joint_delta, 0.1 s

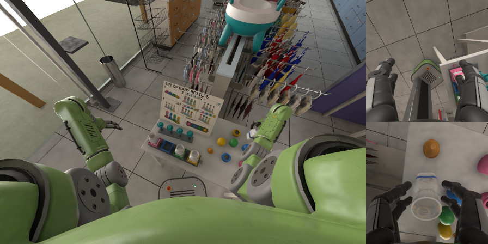R joints 45 7 40 47 142 114 -71, 412 -535 75, -1 0 -100, -98 22 1, 60, tips 18 -38 146, 18 38 146, -18 38 146, -18 -39 146. L joints 31 -28 86 52 124 142 -135, 411 395 216, 0 0 -100, 67 -75 0, 126, tips 18 74 147, 18 -74 147, -18 -74 147, -18 74 147. Torso joints 756. Base. Camera 99 -7 846, 50 -4 -87, -8 -100 0

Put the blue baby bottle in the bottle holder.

R500501493501506489506491t500505500i500495500m500495500r500505500 B500500500
